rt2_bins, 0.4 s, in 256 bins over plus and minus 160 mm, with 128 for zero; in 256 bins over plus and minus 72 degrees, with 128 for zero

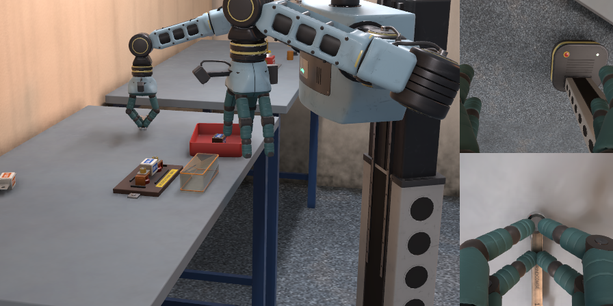R 418 -578 892, 2 8 -100, 98 -18 0, 2, tips 18 -9 129, 19 9 130, -19 6 130, -19 -6 130. L 362 358 1106, 0 0 -100, 0 -100 0, 112, tips 19 66 131, 19 -66 131, -19 -66 131, -19 66 131. Base. Camera 686 1547 1466, -23 -93 -30, -97 24 0

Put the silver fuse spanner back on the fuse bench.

0 127 125 113 128 128 133 255 128 128 128 128 128 128 128 128 128 128 128 128 128 128 128 128 128 128 0 128 128 128 128 128 128 128 128 128 128 128 128 128 128 128
